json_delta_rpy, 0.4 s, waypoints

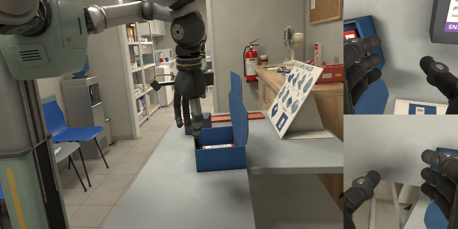R 496 -271 199, -5 16 -99, -25 95 17, 50, tips 0 -35 145, 23 33 147, 0 33 147, -23 33 146. L 541 227 194, -4 -16 -99, 25 95 -16, 47, tips 0 33 145, 23 -31 146, 0 -32 147, -23 -32 147. Base. Camera 501 -980 393, -7 97 -22, 99 5 -10

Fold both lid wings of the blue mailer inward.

{"right": {"position": {"x": 55.4, "y": 22.7, "z": 5.1}, "rotation": {"roll": 1.7, "pitch": -3.7, "yaw": 14.1}, "thumb": {"thumb_x": 0.0, "thumb_y": 0.2, "thumb_z": 0.0}, "index": {"index_x": 0.0, "index_y": -0.2, "index_z": 0.1}, "middle": {"middle_x": 0.0, "middle_y": -0.2, "middle_z": 0.1}, "ring": {"ring_x": 0.0, "ring_y": 0.3, "ring_z": -0.2}}, "left": {"position": {"x": 38.6, "y": -5.2, "z": 6.6}, "rotation": {"roll": -1.6, "pitch": -3.7, "yaw": -14.0}, "grip": 0.40, "thumb": {"thumb_x": 0.0, "thumb_y": 0.3, "thumb_z": 0.0}, "index": {"index_x": 0.0, "index_y": -1.1, "index_z": 0.0}, "middle": {"middle_x": 0.0, "middle_y": -0.1, "middle_z": -0.1}, "ring": {"ring_x": 0.0, "ring_y": -0.5, "ring_z": -0.1}}, "base": {"forward": 0.4, "left": 0.5, "turn_left": 0.0}}
